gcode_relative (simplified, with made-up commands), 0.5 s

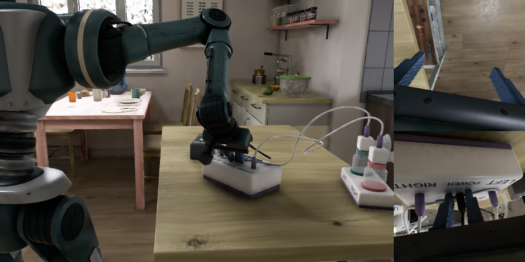R 177 -528 81, 67 -19 -72, 28 96 0, 20. L 413 -49 251, 0 0 -100, 0 100 0, 110. Base. Camera -712 -595 374, 95 19 -24, 20 -98 1

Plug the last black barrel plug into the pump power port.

T1 G91 G1 X2.2 Y-0.1 Z11.5 A2.7 B8.6 C0.2 S19.7
